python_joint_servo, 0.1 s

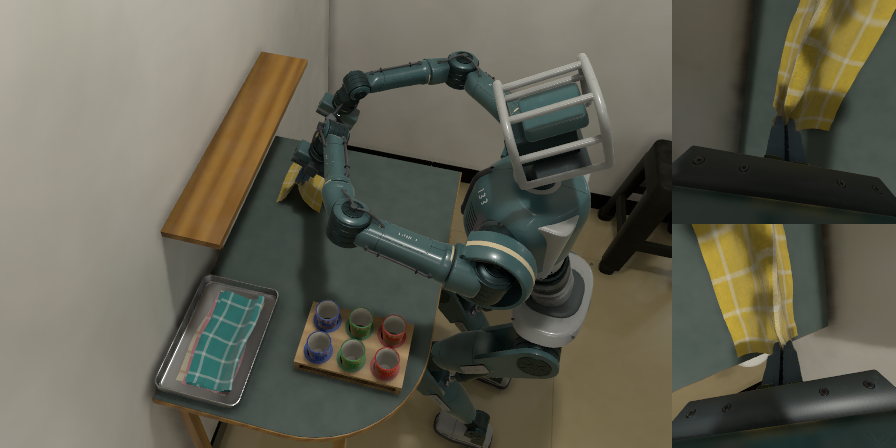R joints 93 36 -91 80 78 -70 -54, 627 -180 857, 42 8 -91, 89 18 43, 2. L joints 99 9 -100 73 76 -78 -12, 599 20 859, 43 8 -90, -88 -18 -43, 2. Torso joints 250. Base. Camera 56 998 2064, 25 -57 -78, -90 -43 2
right.servo_j([1.623, 0.621, -1.589, 1.402, 1.355, -1.230, -0.947])
right.gripper.move(0.002)
left.servo_j([1.732, 0.162, -1.745, 1.278, 1.328, -1.361, -0.207])
left.gripper.move(0.002)
torso.move(0.250)
base.move(0.000, 0.000, 0.000)

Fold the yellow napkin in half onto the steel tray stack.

right.servo_j([1.661, 0.668, -1.601, 1.499, 1.314, -1.204, -0.875])
right.gripper.move(0.000)
left.servo_j([1.772, 0.184, -1.749, 1.360, 1.282, -1.366, -0.149])
left.gripper.move(0.006)
